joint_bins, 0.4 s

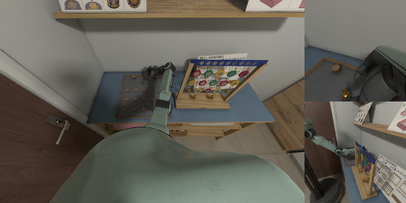R joints 32 44 54 47 -78 -13, 772 -199 884, 6 64 -76, 99 -11 -2, 27, tips 19 24 148, 20 89 150, 8 52 89, -13 48 79. Torso joints 583. Base. Camera 96 -23 1550, 51 -18 -84, -33 -94 0

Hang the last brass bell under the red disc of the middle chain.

130 135 105 137 133 108 60 128 128 128 128 128 128 128 128 128 128 128 128 128 128 128 128
